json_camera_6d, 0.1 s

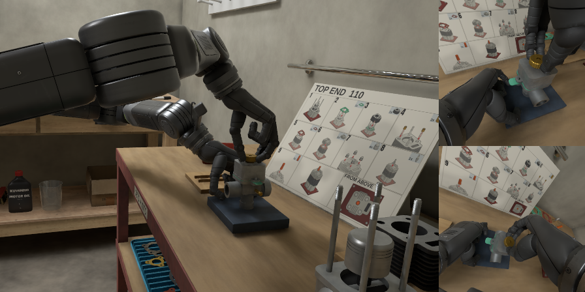R 63 18 806, -6 97 22, 99 4 12, 17, tips 9 30 124, 25 62 126, 6 62 125, -10 42 56, -22 42 51. L 41 110 869, 16 92 -34, -93 3 -35, 39, tips 15 -9 115, 15 -84 117, 6 -44 74, -10 -40 66, -21 -39 59. Base. Camera 329, 6 -97 -22
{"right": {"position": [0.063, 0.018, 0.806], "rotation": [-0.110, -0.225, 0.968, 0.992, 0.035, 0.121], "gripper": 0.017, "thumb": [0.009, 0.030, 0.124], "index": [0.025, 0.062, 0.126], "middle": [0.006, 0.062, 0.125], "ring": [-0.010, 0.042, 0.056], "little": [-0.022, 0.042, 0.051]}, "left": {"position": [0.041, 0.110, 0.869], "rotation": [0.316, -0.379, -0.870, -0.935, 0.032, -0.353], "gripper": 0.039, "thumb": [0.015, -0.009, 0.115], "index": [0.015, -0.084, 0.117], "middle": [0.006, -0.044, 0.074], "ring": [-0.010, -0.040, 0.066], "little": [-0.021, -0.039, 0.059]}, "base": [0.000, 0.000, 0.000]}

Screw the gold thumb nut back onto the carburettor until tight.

{"right": {"position": [0.063, 0.018, 0.807], "rotation": [-0.106, -0.223, 0.969, 0.992, 0.039, 0.117], "gripper": 0.020, "thumb": [0.009, 0.028, 0.124], "index": [0.025, 0.064, 0.126], "middle": [0.006, 0.065, 0.125], "ring": [-0.010, 0.042, 0.056], "little": [-0.022, 0.041, 0.051]}, "left": {"position": [0.040, 0.120, 0.872], "rotation": [0.321, -0.369, -0.872, -0.935, 0.025, -0.355], "gripper": 0.041, "thumb": [0.009, -0.009, 0.115], "index": [0.015, -0.086, 0.117], "middle": [0.006, -0.044, 0.074], "ring": [-0.010, -0.040, 0.066], "little": [-0.022, -0.039, 0.058]}, "base": [0.000, 0.000, 0.000]}
